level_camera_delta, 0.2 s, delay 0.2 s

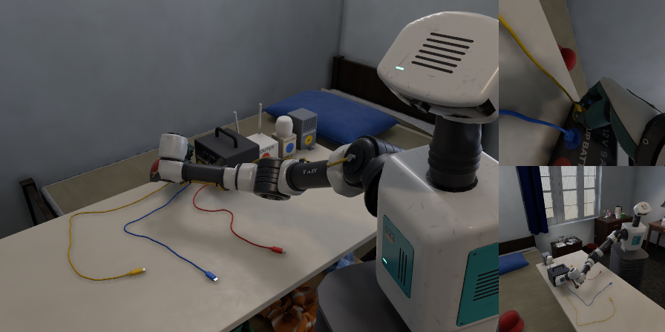R -187 727 1232, 52 75 41, -62 0 79, 3, tips 16 34 124, 16 59 126, 7 45 62, -10 43 56, -22 42 50. Base. Camera 767, 0 51 86, 100 1 0

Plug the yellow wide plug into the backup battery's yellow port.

R504502502500501499497t503533484i507465481m500500500r500500500l500500500 B500500500
